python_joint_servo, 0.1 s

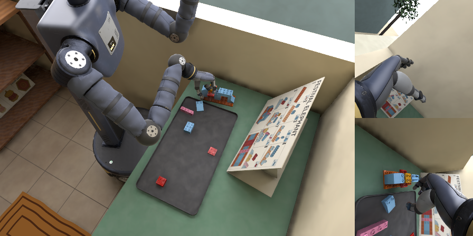R joints 51 22 -76 111 11 -88 32, 511 -35 879, 28 -38 -88, 81 58 0, 27, tips 15 18 124, 15 76 125, 6 43 74, -10 40 66, -21 39 60. L joints 58 -11 -2 109 25 -83 83, 600 9 1360, 30 -95 -1, -95 -30 5, 96, tips 15 12 123, 21 -106 124, 4 -106 125, -13 -107 122, -28 -104 102. Torso joints 707. Camera 520 -726 1785, -12 51 -85, 99 14 -5
right.servo_j([0.889, 0.390, -1.319, 1.943, 0.197, -1.544, 0.564])
right.gripper.move(0.027)
right.move_thumb(0.015, 0.018, 0.124)
right.move_index(0.015, 0.076, 0.125)
right.move_middle(0.006, 0.043, 0.074)
right.move_ring(-0.010, 0.040, 0.066)
right.move_little(-0.021, 0.039, 0.060)
left.servo_j([1.016, -0.197, -0.042, 1.905, 0.432, -1.444, 1.455])
left.gripper.move(0.096)
left.move_thumb(0.015, 0.012, 0.123)
left.move_index(0.021, -0.106, 0.124)
left.move_middle(0.004, -0.106, 0.125)
left.move_ring(-0.013, -0.107, 0.122)
left.move_little(-0.028, -0.104, 0.102)
torso.move(0.707)

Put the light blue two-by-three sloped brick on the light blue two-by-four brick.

right.servo_j([0.855, 0.348, -1.329, 1.934, 0.126, -1.680, 0.671])
right.move_thumb(0.015, 0.017, 0.124)
right.move_little(-0.022, 0.039, 0.059)
left.servo_j([1.014, -0.196, -0.042, 1.906, 0.433, -1.443, 1.454])
